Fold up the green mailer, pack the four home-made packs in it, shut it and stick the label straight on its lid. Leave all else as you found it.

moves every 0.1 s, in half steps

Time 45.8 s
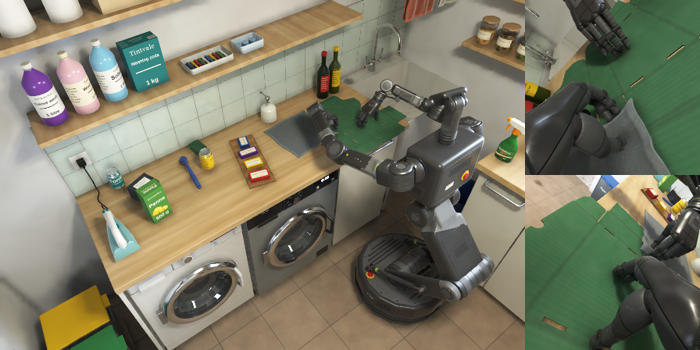C546 R626847678497600499418497443096t515487622i521606624m504606625r487607622l472604602e708818658 L569846666499600508418504443032t515479625i524430626m506434625r490460566l479461559e567807578

Lt500494500i500508499m500505500
Lt500494500i500506500m500505500
Rt502502500 Lt501493500i500506500m500505500
Rm498501501 Lt501492500i500506500m500505500
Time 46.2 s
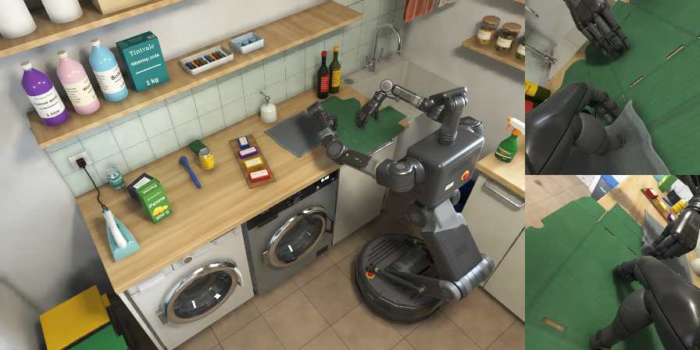C546 R626847678497600500418497443096t515487622i521606624m504606625r487607622l472604602e708818658 L569845666499600508418504443022t515476625i524437626m506441626r490460566l479461559e566807578

Rt502503501 Lt500496499i500508499m500505500
Rt502504501 L494500498i500508499m500505500e494492493
L485490495504500502500i499507500m500506500e489492491
Rt502505501 L473482493507500505500i499506500m500506500e482494486
